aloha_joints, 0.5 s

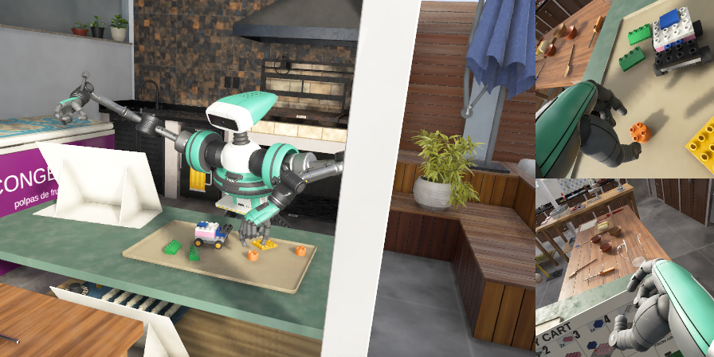R joints -15 108 54 68 136 -67 29, 581 -421 339, 20 80 -57, 97 -25 -1, 22, tips 16 21 106, 17 73 107, 6 44 74, -10 40 66, -22 39 59. L joints 2 106 12 101 124 -53 -33, 524 368 60, 0 -1 -100, -77 64 -1, 28, tips 15 -17 124, 15 -77 125, 6 -43 74, -10 -40 66, -22 -39 59. Torso joints 149. Base. Camera 1514 989 568, -83 -49 -25, -52 85 7
[0.038, 1.844, 0.202, 1.771, 2.170, -0.925, -0.572, 0.29, 0.015, -0.017, 0.124, 0.015, -0.077, 0.125, 0.006, -0.043, 0.074, -0.010, -0.040, 0.066, -0.022, -0.039, 0.059, -0.265, 1.893, 0.948, 1.184, 2.379, -1.174, 0.499, 0.23, 0.016, 0.021, 0.106, 0.017, 0.073, 0.107, 0.006, 0.044, 0.074, -0.010, 0.040, 0.066, -0.022, 0.039, 0.059, 0.149, 0.000, 0.000, 0.000]

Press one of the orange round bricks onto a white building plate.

[0.045, 1.841, 0.197, 1.774, 2.164, -0.925, -0.570, 0.43, 0.015, -0.005, 0.126, 0.017, -0.090, 0.127, 0.005, -0.045, 0.094, -0.010, -0.040, 0.065, -0.021, -0.039, 0.059, -0.266, 1.893, 0.948, 1.184, 2.379, -1.174, 0.498, 0.24, 0.016, 0.021, 0.106, 0.017, 0.073, 0.107, 0.006, 0.044, 0.074, -0.010, 0.040, 0.066, -0.021, 0.039, 0.059, 0.149, 0.000, 0.000, -0.001]
